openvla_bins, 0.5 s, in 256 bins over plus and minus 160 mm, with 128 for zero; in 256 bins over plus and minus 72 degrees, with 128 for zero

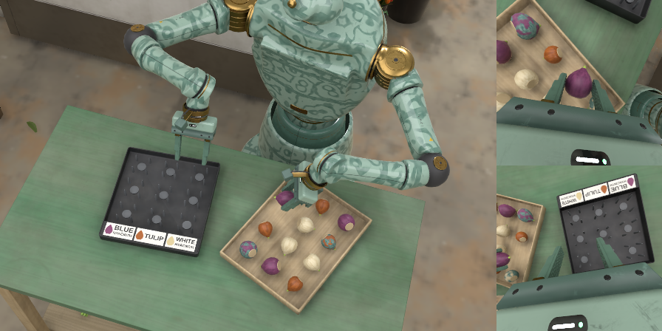R -153 -22 1846, -13 87 48, -98 -18 7, 63. L 105 91 1897, -50 44 75, 5 -85 53, 47. Base. Camera 1739, 3 -53 -85

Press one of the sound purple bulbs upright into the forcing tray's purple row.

152 132 121 128 159 128 145 102 116 107 147 118 143 93 128 128 128
